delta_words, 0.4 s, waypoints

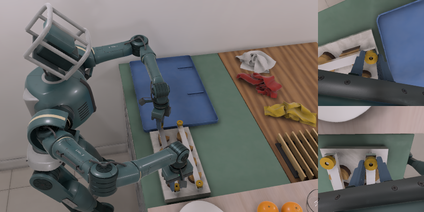R 74 1153 780, 1 100 -1, -91 0 -41, 27. L 11 1152 1118, 0 100 0, 35 0 94, 27. Base. Camera 1239, 0 68 73, 100 0 0

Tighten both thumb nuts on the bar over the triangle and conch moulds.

R down 1 cw 51 close 11 L right 0 cw 36 close 11 B500500500
